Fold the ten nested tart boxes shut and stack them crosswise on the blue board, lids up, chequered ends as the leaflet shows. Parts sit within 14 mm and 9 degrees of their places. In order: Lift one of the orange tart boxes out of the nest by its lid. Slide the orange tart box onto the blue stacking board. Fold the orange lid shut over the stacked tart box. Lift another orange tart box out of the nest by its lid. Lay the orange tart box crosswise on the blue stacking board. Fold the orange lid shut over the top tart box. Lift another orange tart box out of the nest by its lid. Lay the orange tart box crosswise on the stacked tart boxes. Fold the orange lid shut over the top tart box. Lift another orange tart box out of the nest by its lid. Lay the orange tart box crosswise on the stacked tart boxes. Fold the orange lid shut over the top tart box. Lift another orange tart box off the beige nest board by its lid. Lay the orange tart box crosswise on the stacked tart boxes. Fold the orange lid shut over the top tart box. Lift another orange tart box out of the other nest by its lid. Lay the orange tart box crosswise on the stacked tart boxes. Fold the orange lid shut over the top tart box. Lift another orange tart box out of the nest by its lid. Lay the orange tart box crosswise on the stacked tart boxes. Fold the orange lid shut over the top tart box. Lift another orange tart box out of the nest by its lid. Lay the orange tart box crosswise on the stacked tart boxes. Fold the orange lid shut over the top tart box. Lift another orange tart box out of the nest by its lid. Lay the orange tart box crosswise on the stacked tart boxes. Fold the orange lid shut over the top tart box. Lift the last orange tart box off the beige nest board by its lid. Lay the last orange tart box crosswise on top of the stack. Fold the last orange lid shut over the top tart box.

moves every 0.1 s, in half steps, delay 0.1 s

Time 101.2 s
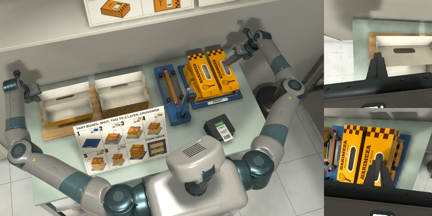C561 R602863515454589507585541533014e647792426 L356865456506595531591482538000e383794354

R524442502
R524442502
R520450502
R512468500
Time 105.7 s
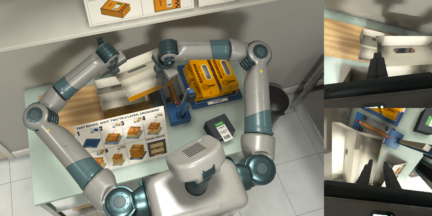C561 R506808447493599514550515415034e594749439 L458812461498595532581483556000e402769382

hold
R495500493499502502500
hold
hold
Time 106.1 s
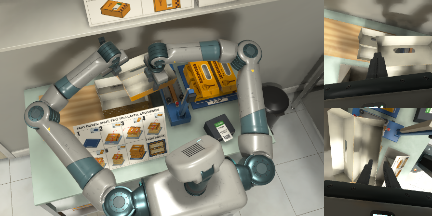C561 R501809444494599513546514412034e590749439 L458811461498595532582483555000e402769382

R501498498
hold
R501500498
R501512498 L502498497500498500500
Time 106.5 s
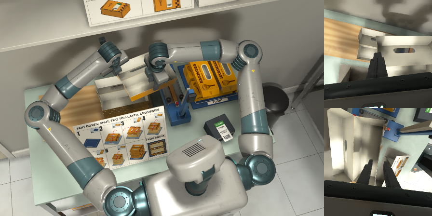C561 R501809444493599513546514412034e590750439 L459811461498595531582483555000e402769382

R501528498502500501500
R500542500 L503498499
R500548500 L503498499
R499546502
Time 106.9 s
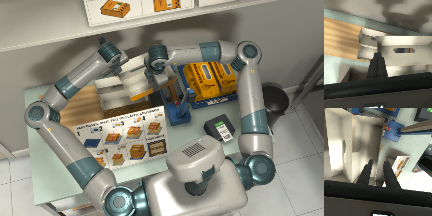C561 R501814445493599513546515413034e590753440 L459811461498595531581483556000e402769382

R499538502
R500526500
hold
R501504498502500501500
